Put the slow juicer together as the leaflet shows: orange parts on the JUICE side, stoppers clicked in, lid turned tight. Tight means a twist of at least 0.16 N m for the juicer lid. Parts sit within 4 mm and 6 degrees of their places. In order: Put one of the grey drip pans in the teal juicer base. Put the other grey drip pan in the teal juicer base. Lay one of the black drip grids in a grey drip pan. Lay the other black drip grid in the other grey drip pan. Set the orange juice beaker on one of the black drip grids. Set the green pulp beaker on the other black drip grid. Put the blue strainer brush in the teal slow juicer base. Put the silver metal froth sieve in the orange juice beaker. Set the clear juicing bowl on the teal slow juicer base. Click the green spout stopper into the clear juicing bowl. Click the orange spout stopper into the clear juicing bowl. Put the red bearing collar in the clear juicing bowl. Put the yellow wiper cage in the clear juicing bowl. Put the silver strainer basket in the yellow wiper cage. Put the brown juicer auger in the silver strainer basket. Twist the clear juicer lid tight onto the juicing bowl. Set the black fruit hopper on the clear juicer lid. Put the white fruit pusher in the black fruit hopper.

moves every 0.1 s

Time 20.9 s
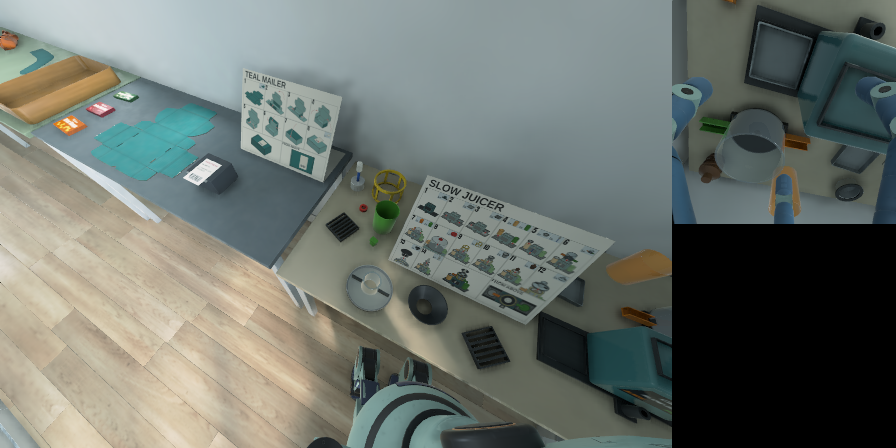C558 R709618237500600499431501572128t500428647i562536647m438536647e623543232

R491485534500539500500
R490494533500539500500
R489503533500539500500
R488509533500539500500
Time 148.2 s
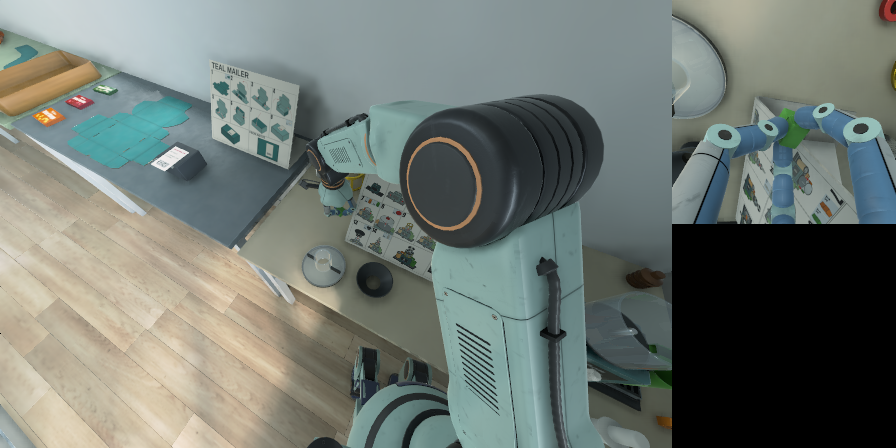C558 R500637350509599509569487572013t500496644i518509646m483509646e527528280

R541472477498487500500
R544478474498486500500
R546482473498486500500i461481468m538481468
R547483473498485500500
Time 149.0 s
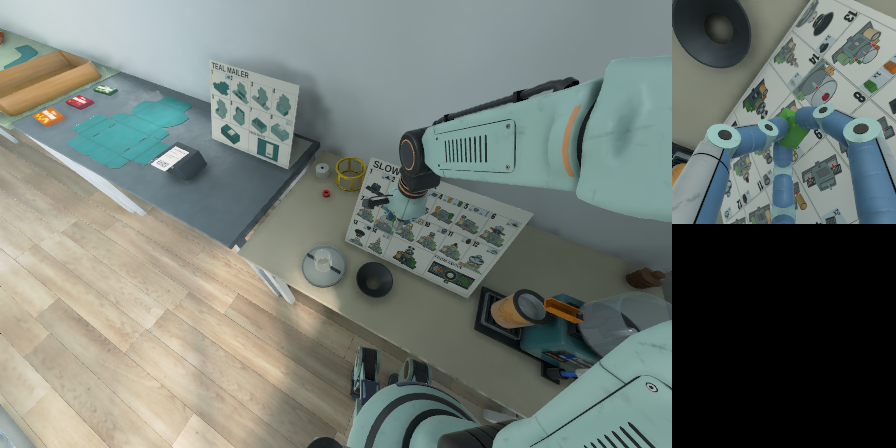C558 R539619327504600509532490594013t500496644i518509646m483509646e548508251

R546483474499486500500
R546483474499486500500
R546484473498486499500
R546484473498485499500t500524482i461481468m539481468
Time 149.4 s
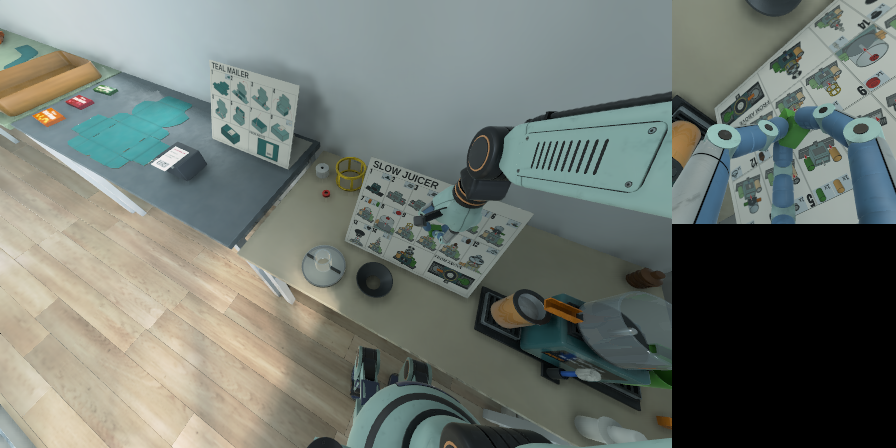C558 R559612315501600509511491599013t500496644i518509646m483509646e551503237

R546483474499485500500
R546483473499486500500
R547483473499486500500
R548483473499485500500
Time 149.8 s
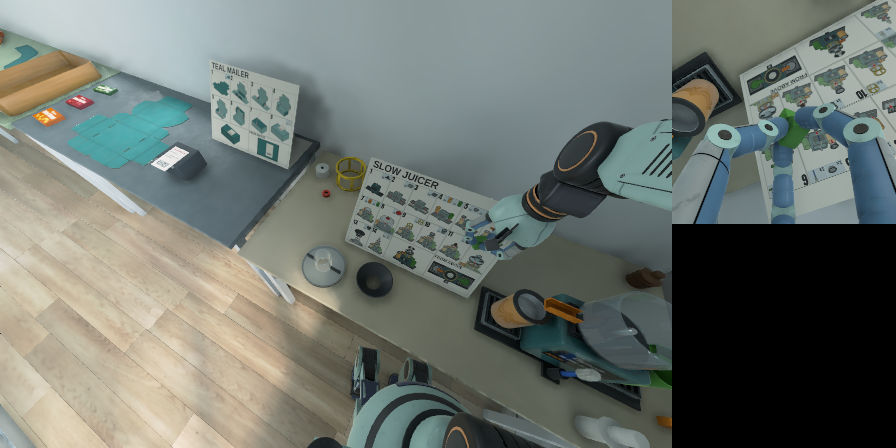C558 R579604303498600509489491599013t500496644i518509646m483509646e548502228

R547484473499485500500
R547484473499486499500
R546483473499486499500
R547483473499486500500
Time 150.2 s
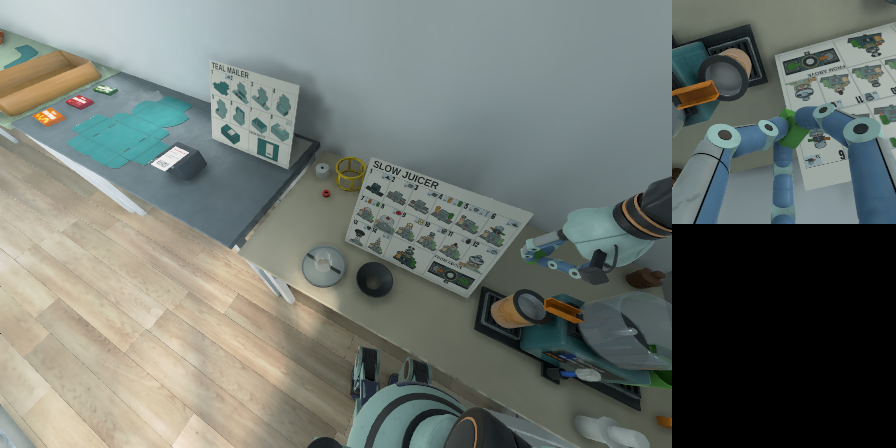C558 R599597291496600508467491594013t500496644i518509646m483509646e546502228

R547484474500486500500
R548484473500485500500
R547484473500485500500t500523483i460482467m539482467
R548484472500486500500
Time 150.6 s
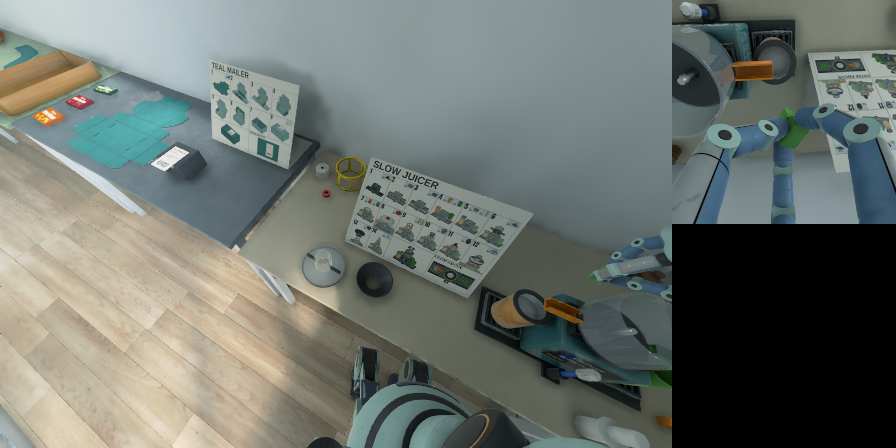C558 R619590279493599508447489584013t500496644i518509646m483509646e552503233

R547484472500486500500
R547484473500485500500
R547484473500485500500
R547484473500486500500
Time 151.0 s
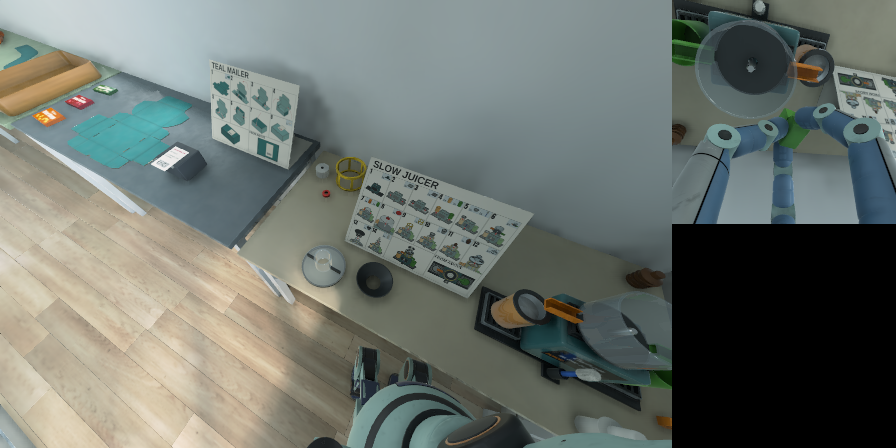C558 R639582267491599508430488570013t500496644i518509646m483509646e564505237

R547485473500486500500
R547486473501486500500
R546491473501486500500
R542501475501487501500t500523484m540482466
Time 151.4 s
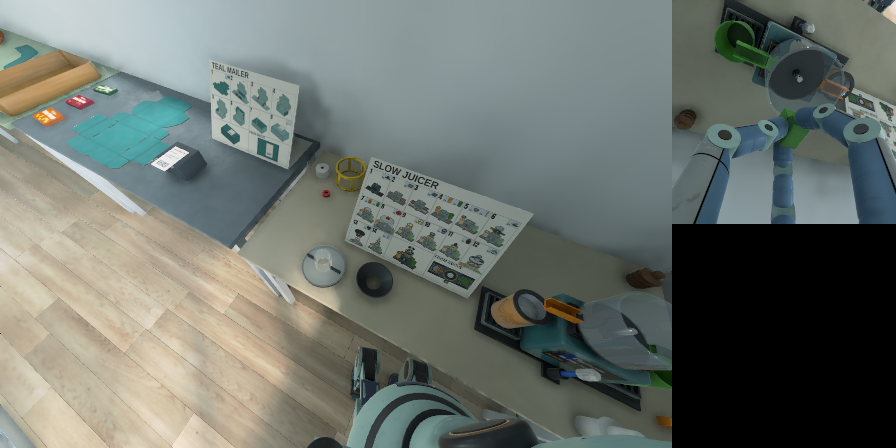C558 R659576255489599507417487554013t500496644i518509646m483509646e581510237

R527523484500491500500
R511545494
R501553499500499499500
R499553500
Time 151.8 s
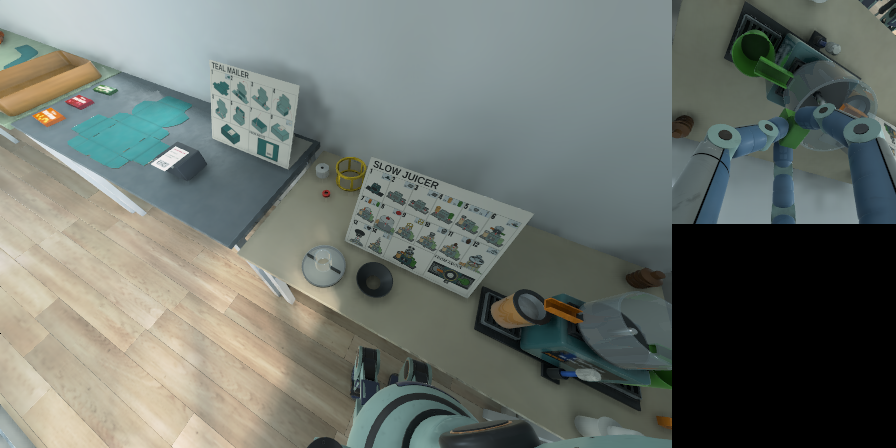C558 R666592251488599507413486546013t500496644i518509646m483509646e590514236

R500549500
R500543500t500522485i460482466
R499523500
R499507500
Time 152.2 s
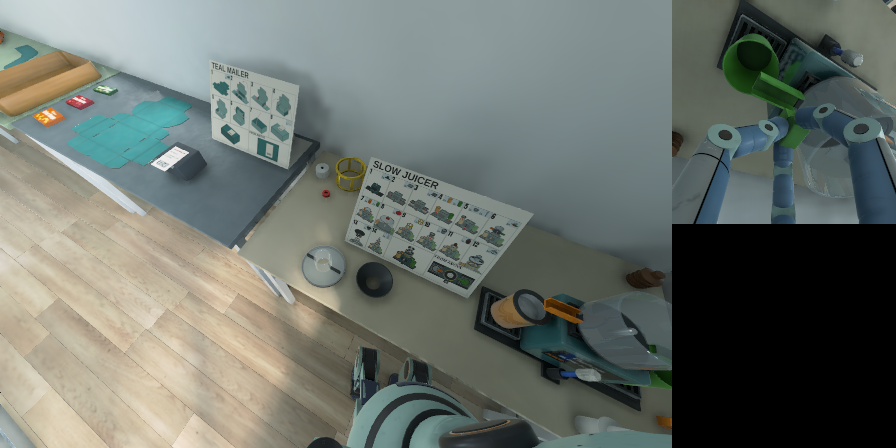C558 R666609251488599507413486546013t500496644i518509646m483509646e594517238

hold
R500500500
R500502500
R500509500
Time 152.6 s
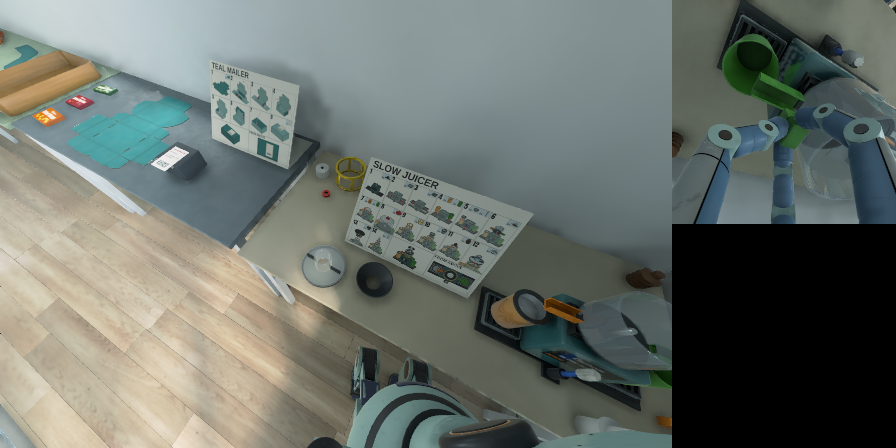C558 R666610251488599507413486546013t500496644i518509646m483509646e594517238

R500515500
R500511500
hold
Rt500521486i459482466m541482465
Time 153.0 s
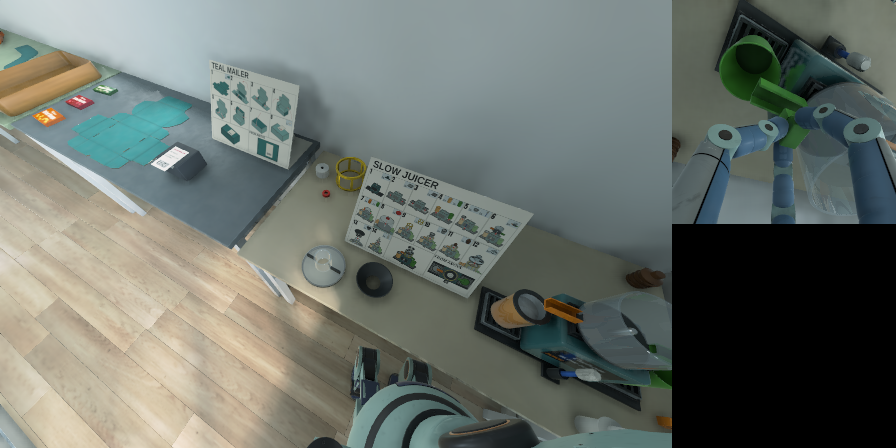C558 R666614251488599507413486547013t500496644i518509646m483509646e595518238

hold
R500500501500500501500
R497503503501500503500
R495507504502501504500
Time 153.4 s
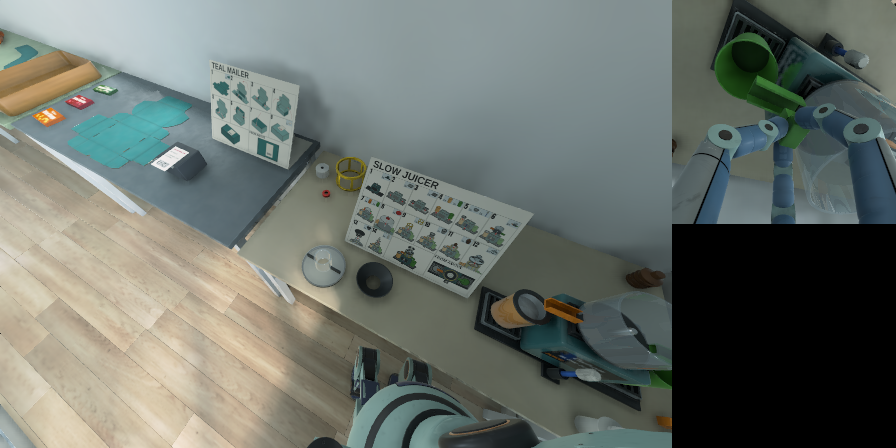C558 R665615252485599508413484547013t500496644i518509646m483509646e596518238

R495509503502501503500
R496510502501500502500
R498511501
R500512500500500501500
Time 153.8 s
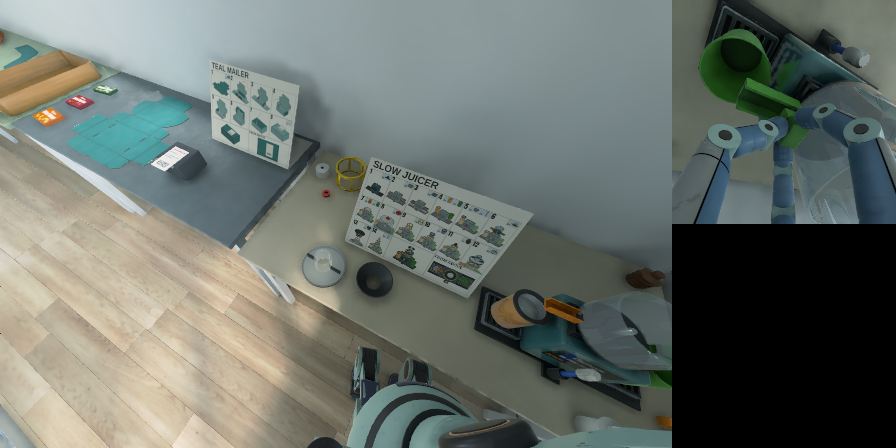C558 R664619253483598509414481547013t500496644i518509646m483509646e598520239

R500511500
R500510500
R499510500t500520487i459482465m541482464
R499509500
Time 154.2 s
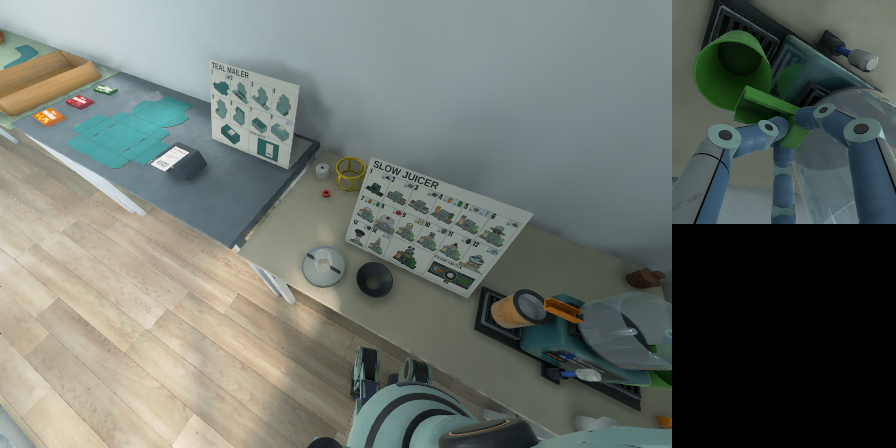C558 R664623253482598509414480547013t500496644i518509646m483509645e600521239

R499509500
R499511500i460483467m540483466
Rt500526479i463479469m537480470
hold
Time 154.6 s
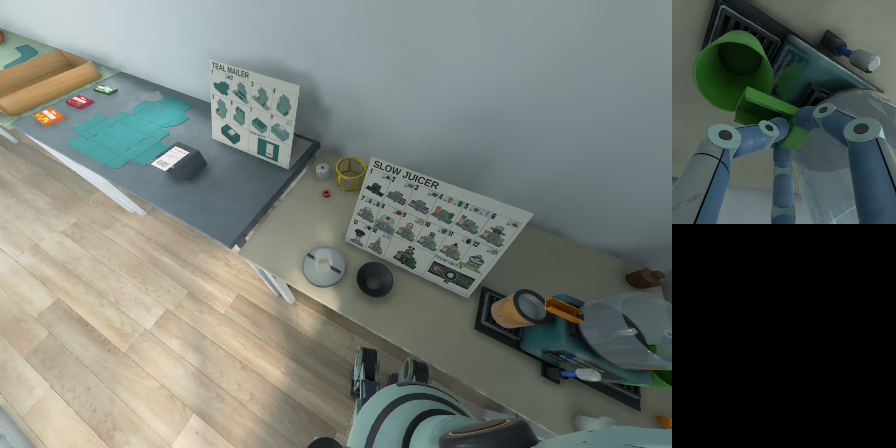C558 R665624253483598509414480547011t500498643i518507645m483508645e600521239

R499505500
R498498500t500523483i463482471
R499496501
R499495500
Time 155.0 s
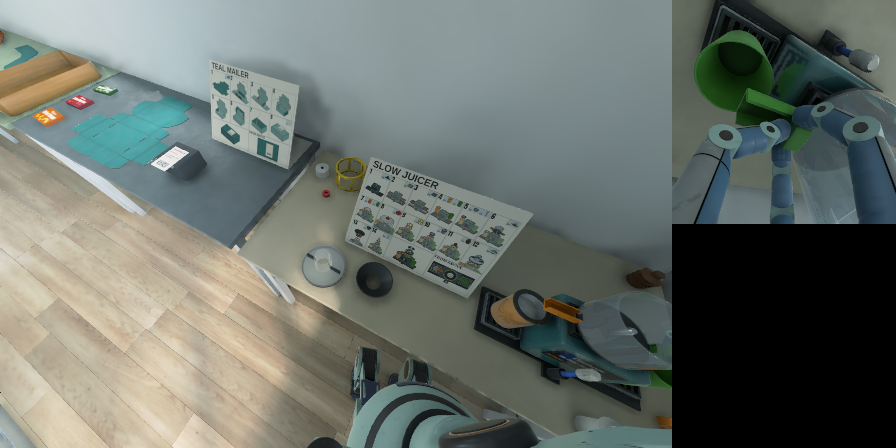C558 R664623253482598509414480547010t500498643i518507645m483507645e600521239

R499496500
hold
hold
hold
R499502500t500513492i479490488m521490488
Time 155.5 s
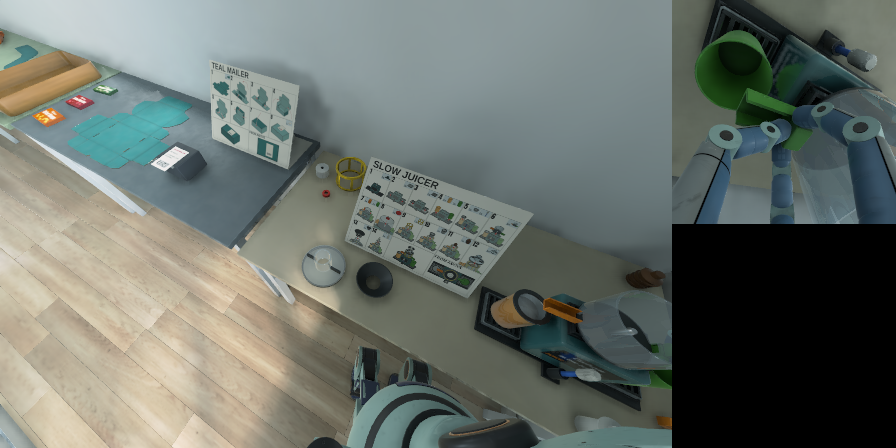C558 R664622253482598509414480547010t500498643i518507645m483507645e599521239

R499505500t500499500i499500500m501500500
Rt500498500i502501500m499501500
Rt500497500i503502500m497502500
Rt500484501i508506500m492506500
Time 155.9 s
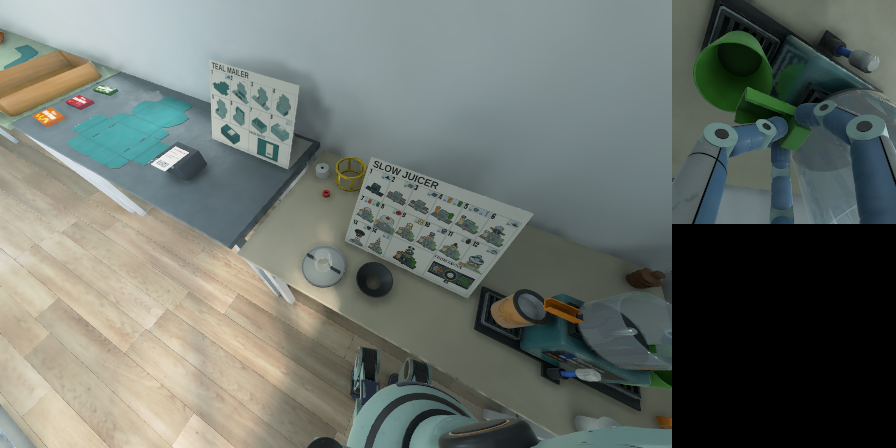C558 R664624253482598509414480547018t500494644i521508646m479508646e600521239

Rt500474501i512510500m488510500
Rt500478502i507507501m491508501
R501499500t500490502i500502501m499503501
R502492499i496499501m504499501
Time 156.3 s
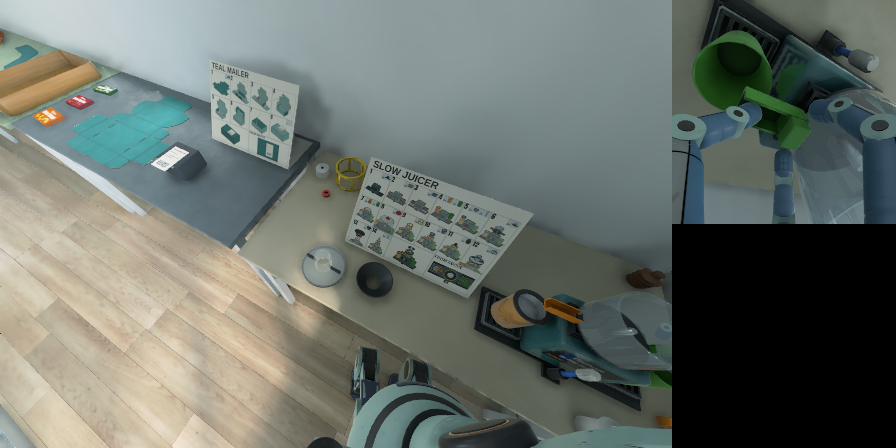C558 R664623253482598509414480547047t500470646i528515647m471516647e600521239

R503484499m504498500
R503481499
R503482498
R502489499
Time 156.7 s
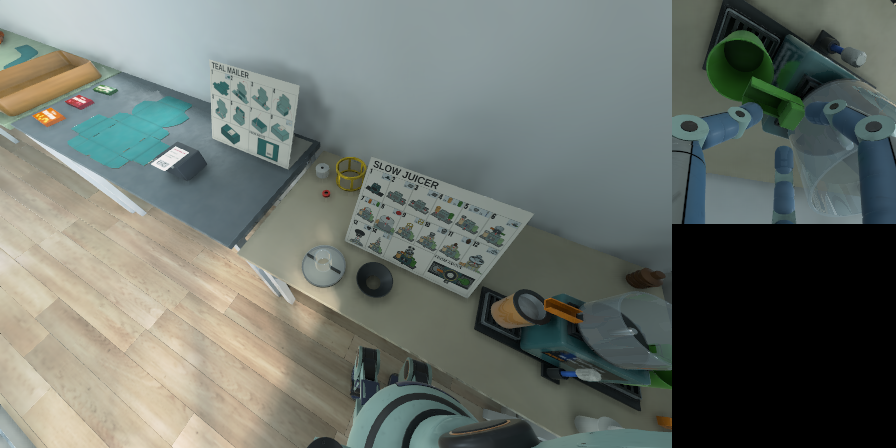C558 R665615252483598509414480547043t500471647i526514647m474515647e598520238

hold
hold
hold
R502495497500504500500t500497500i503502500m498501500
R504492492499508499500
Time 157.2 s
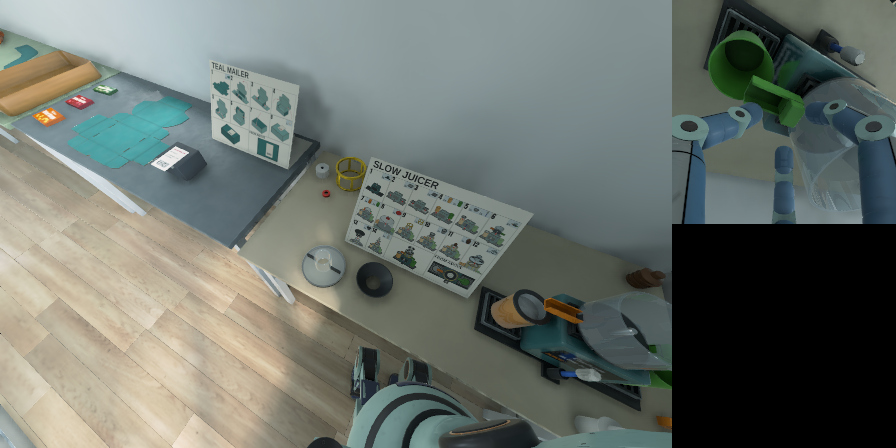C558 R666614251483598509415480549044t500470647i526515647m474515646e598519238

R508495485498516498500
R512501479497524498500
R516510474497529499500
R518519470497532498500
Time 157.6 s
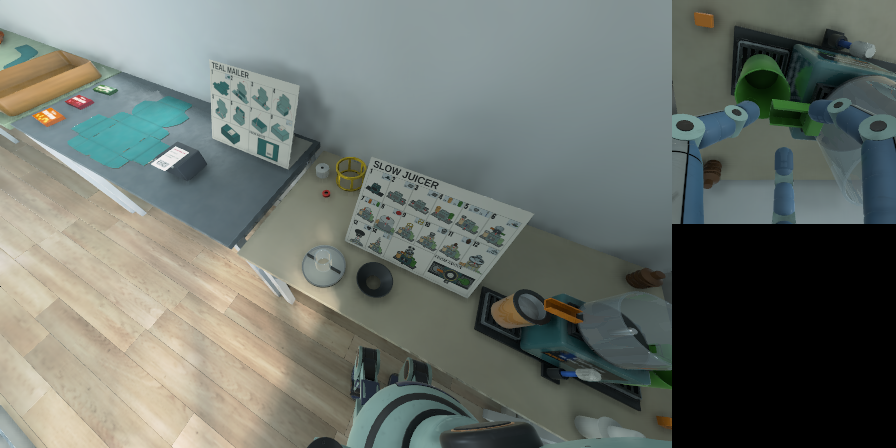C558 R671615243488599511435484575048t500468647i528516647m472516647e599519234

R517528471497532498500
R516535473498531498500
R515539474499529498500
R514540475499528498500
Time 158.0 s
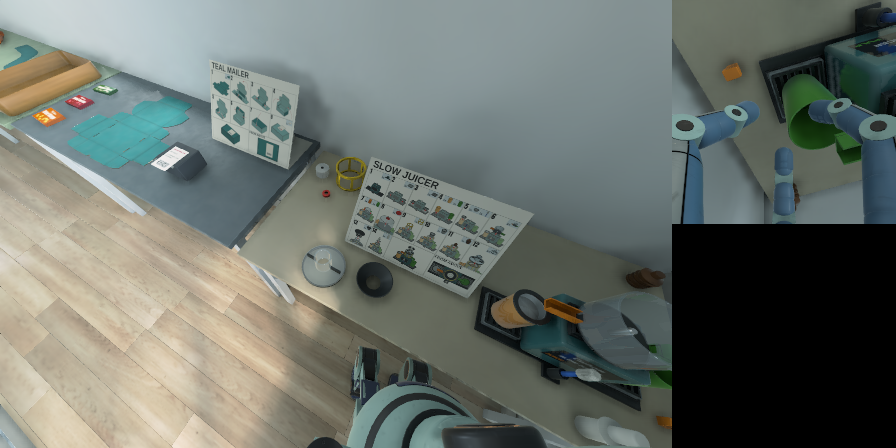C558 R678629231495599512476487596049t500468647i528516647m472516647e607524229

R514540476499527498500
R513539477500526499500
R512536479501524499500
R511532481501521498500
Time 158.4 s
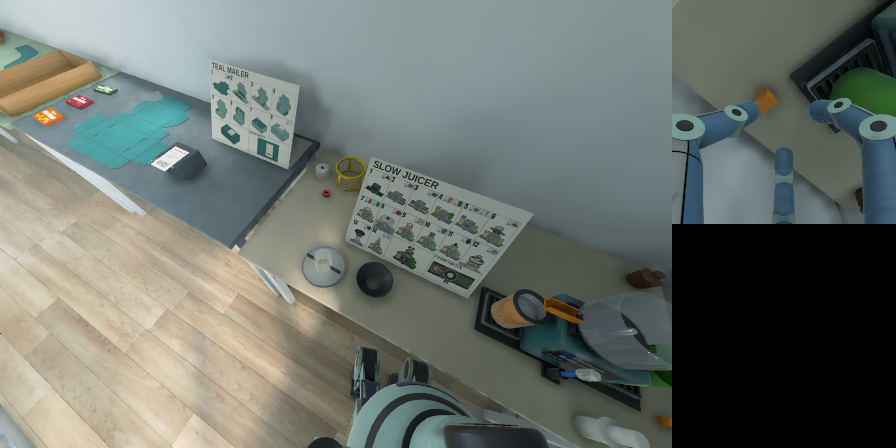C558 R685646221501599513516487598049t500468647i528516647m472516647e616533224

R508524486500515498500
R505516491500510499500
R502508496500505500500
hold
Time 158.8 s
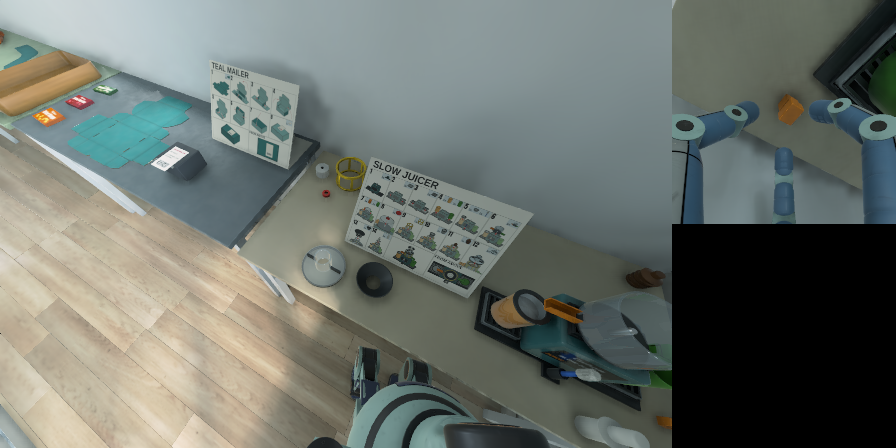C558 R687654216504599513532486594049t500468647i528516647m472516647e620537222

hold
hold
hold
R501505502500503500500
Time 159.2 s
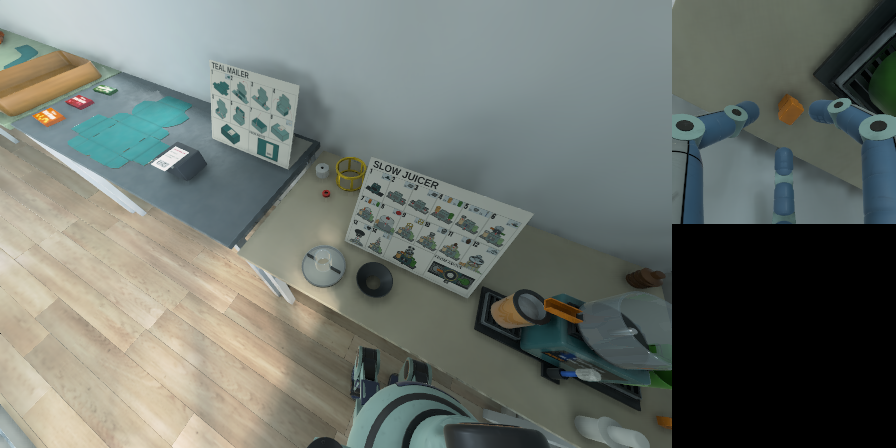C558 R687654216505599513532486594049t500468647i528516647m472516647e620537222

R502511503500507500500
R502516504500507499500
R501518504500506499500
R501517502
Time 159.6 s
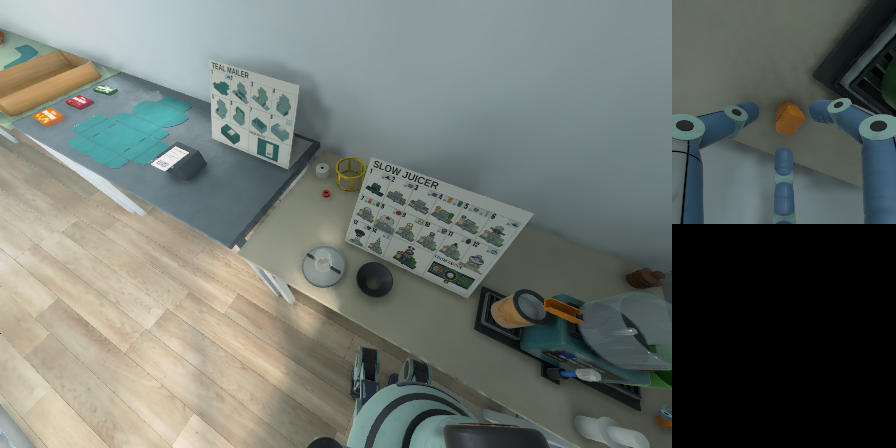C558 R688661218506599513541486590049t500468647i528516647m472516647e622540223

R500514501
R500508500
hold
R500500500
hold
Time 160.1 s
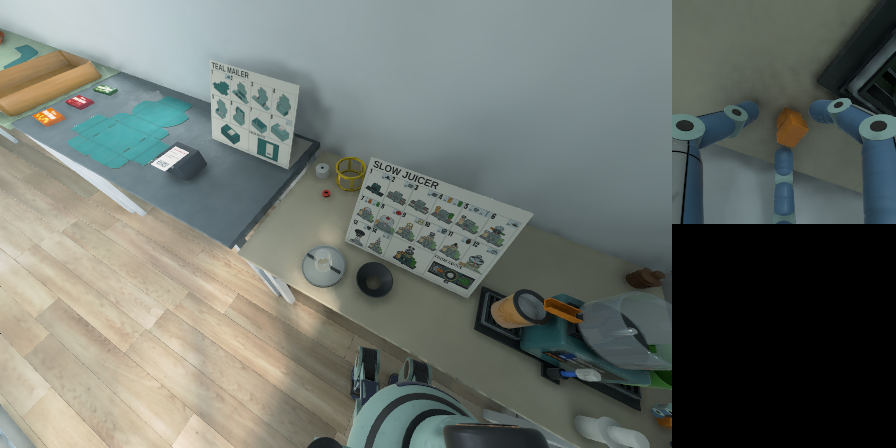C558 R688664218506599513541486590049t500468647i528516647m472516647e624542223

Rt500505500i495497500m504498500
hold
Rt500505500i495497500m504498500
Rt500505500i495497500m504498500
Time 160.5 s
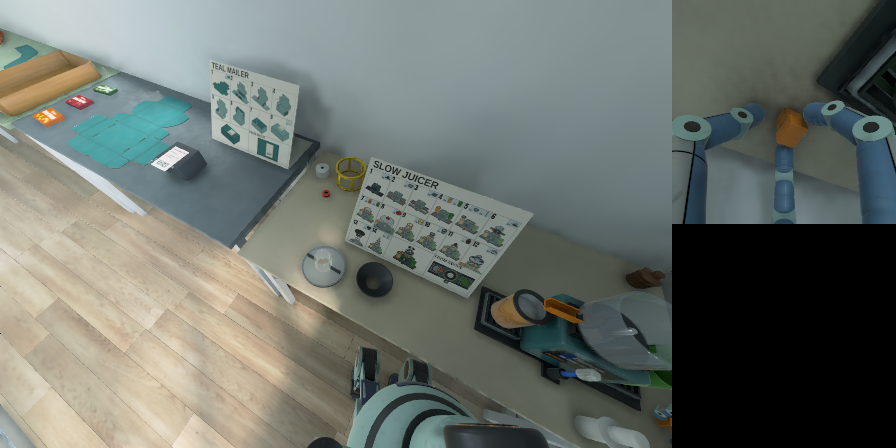C558 R688664218506599513541486590038t500473647i523513647m476514647e624542223

Rt500505500i495497500m504497500
Rt500505500i495497500m504497500
Rt500505500i495497500m504497500
Rt500505500i494497500m505498500
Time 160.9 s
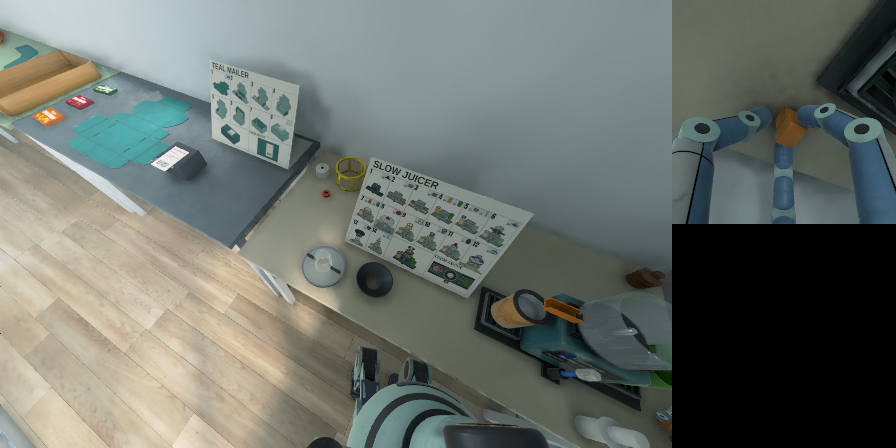C558 R688664218506599513541486590027t500480647i519510647m479511647e624542223

Rt500505500i499500499m500501500
Rt500505500
Rt500505500m500501499
Rt500505500
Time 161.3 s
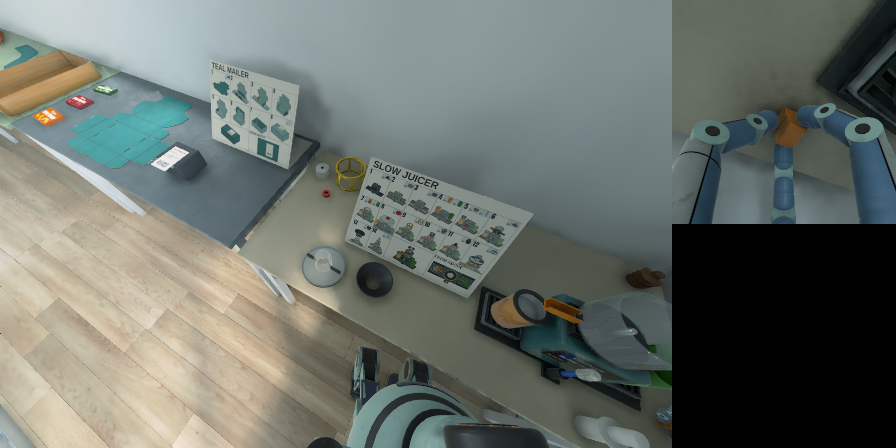C558 R688664218506599513541486590024t500486647i519510647m479512647e624542223

Rt500505500
Rt500505500
Rt500505500
Rt500505500
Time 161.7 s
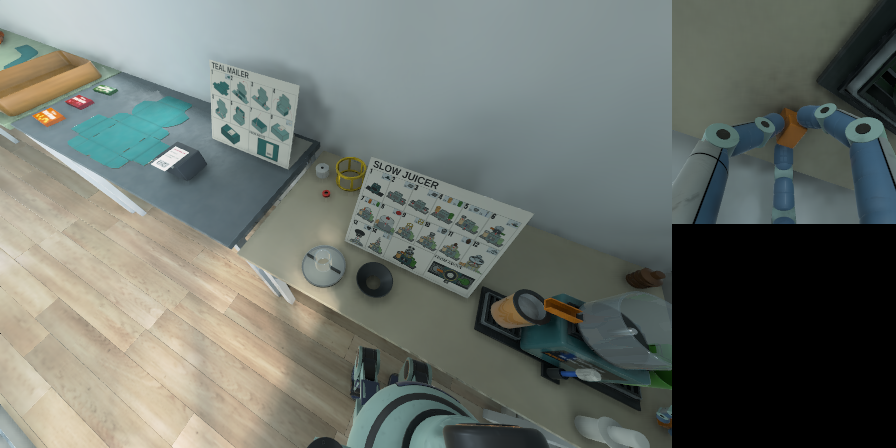C558 R688664218506599513541486590020t500492647i519511647m479512647e624542223

Rt500505497i493496497m507496497
Rt500516489i477487486m523487487
Rt500525480i465480473m535480474
Rt500527479i463480469m538479470
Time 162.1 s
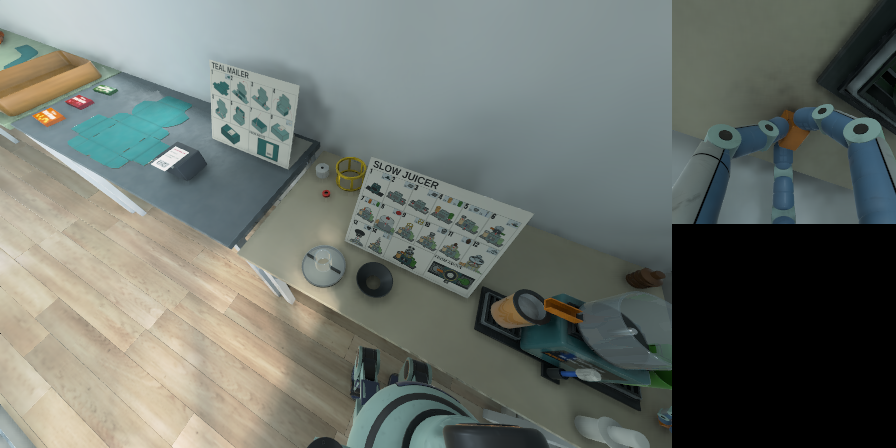C558 R688664218506599513541486590013t500497644i517508645m481510645e624542223

R500499500t500525481
R500492500
R499482501500501500500m537481471
R496469503500503500500
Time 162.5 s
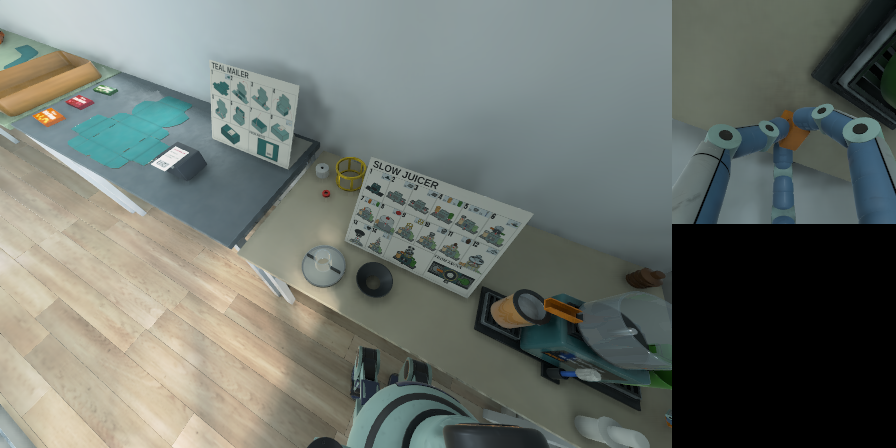C558 R688659218507599512542486590012t500497644i517508645m481510645e622540223

R494458506500505501500
R491452508500507501500
R488450511500509501500
R483450515499512501500
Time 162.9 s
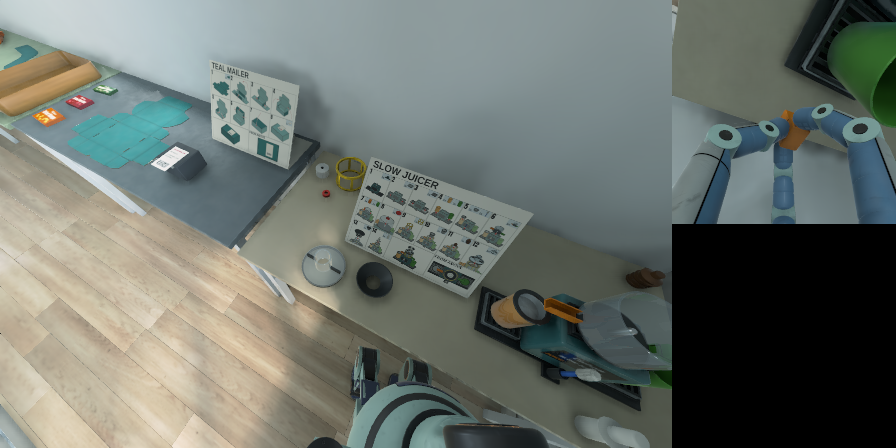C558 R683637222508599511553486584012t500497644i517508645m482510645e611527226

R479451518499514502500
R477454520499516502500t500524482i463482470
R476455522499518502500
R475457523500519501500
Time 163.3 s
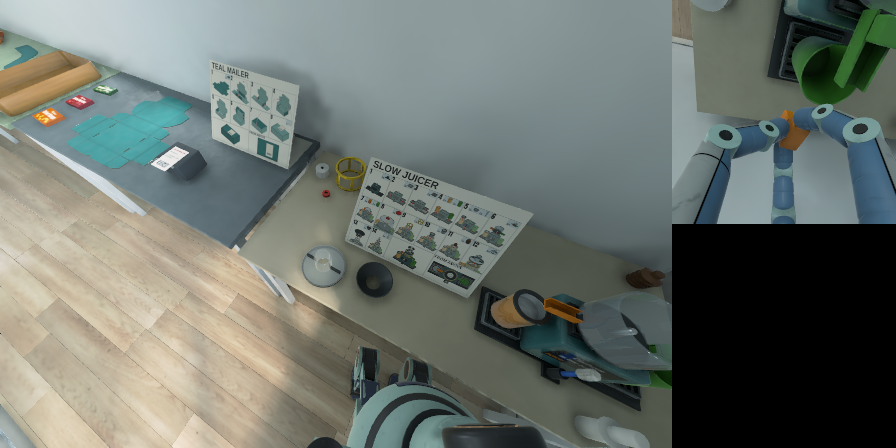C558 R673617231508599508572488568012t500497644i517508645m482510645e594515231

R474459523500519501500
R473460523499519502500
R474462524499519501500
R474465524500519501500
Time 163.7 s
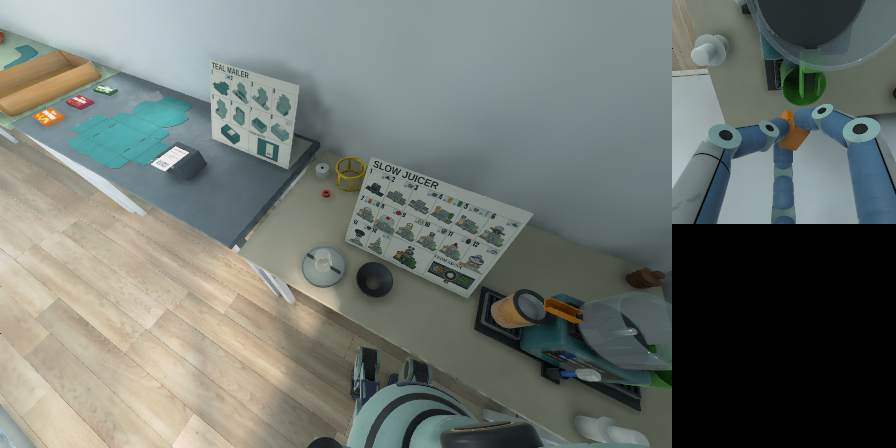C558 R661600241510599504589489544012t500497644i517508645m482510645e576508234

R473469524500519501500
R473475524500520501500t500523483i462483470m538482471
R473481524500520500500
R474486524500519500500
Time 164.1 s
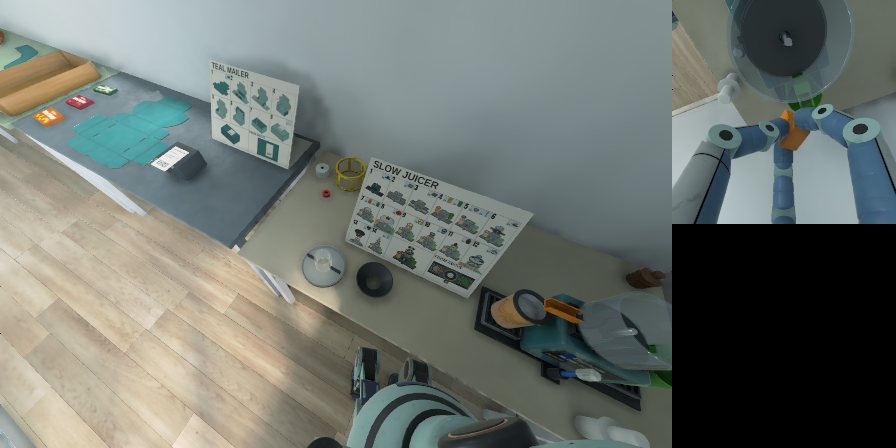C558 R649590252511599501598489516012t500497644i516508645m482510645e562504235

R474488524500519500500
R474488524500519500500
R473488524500519499500
R473488523500519499500
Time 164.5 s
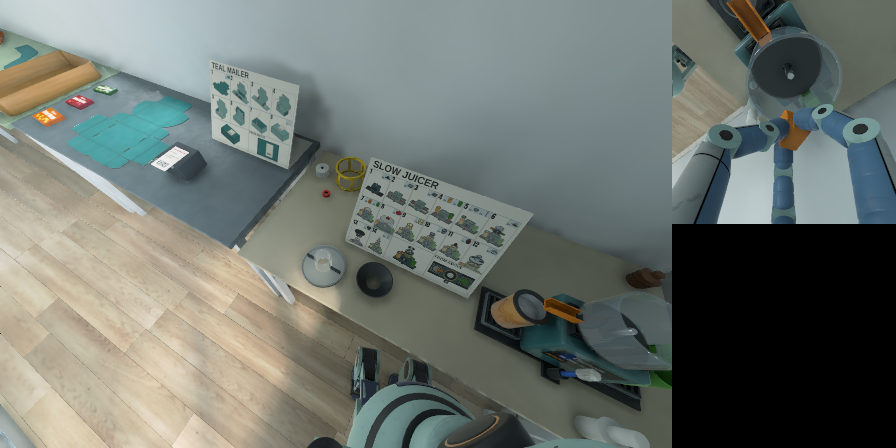C558 R637585262512599497598488487012t500497644i516508645m482510645e553503233

R473488524500520499500
R473489524501520499500i462483469m538482470
R474493523501518499500
R479510519501515499500
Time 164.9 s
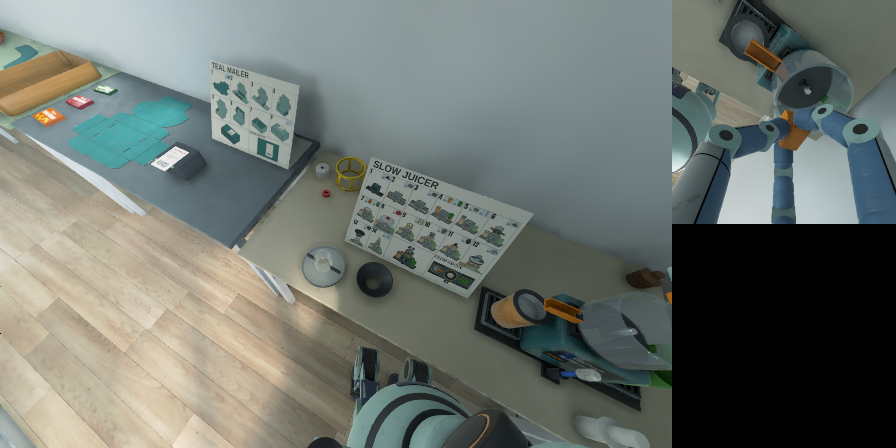C558 R626581272513599494591486461012t500497644i516508645m482510645e547502230

R485529514501511499500
R492543507500506500500t500522484i461483468
R497550502
R500549500
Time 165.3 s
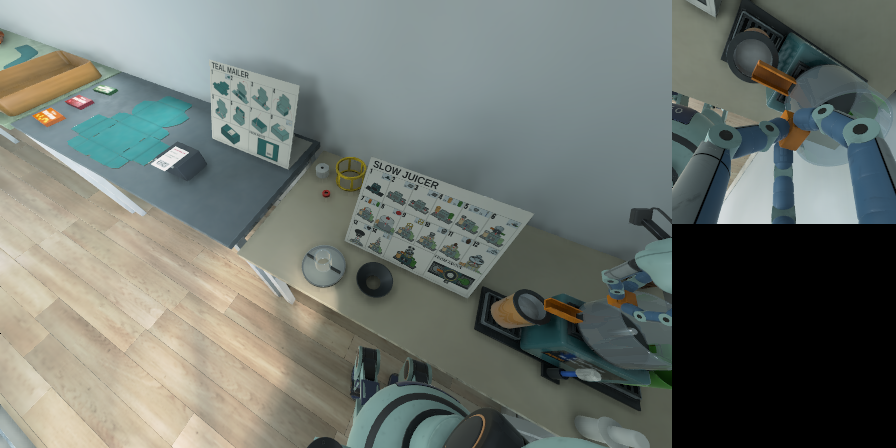C558 R623601275513599493587485453012t500497644i516509645m481510645e551503233

R500544500
R500533500
R499523500
R499511500
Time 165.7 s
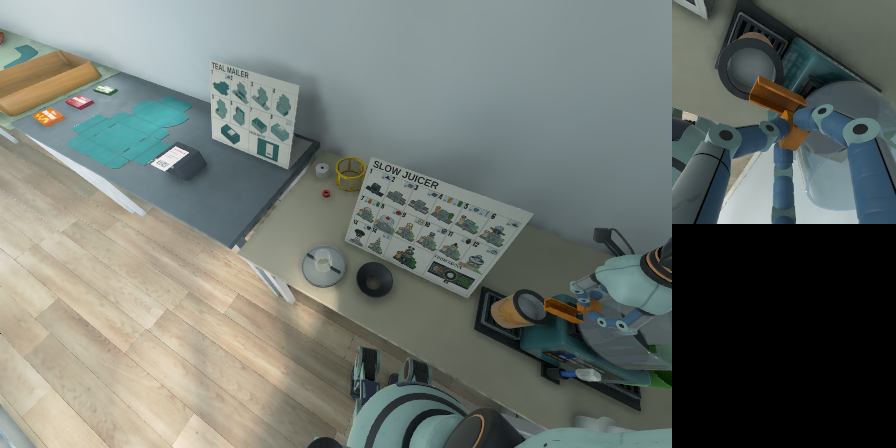C558 R623614275513599493587486453012t500497644i516509645m481510645e556504237

R500503499t500521485m539482469
hold
hold
R503503499502500498500
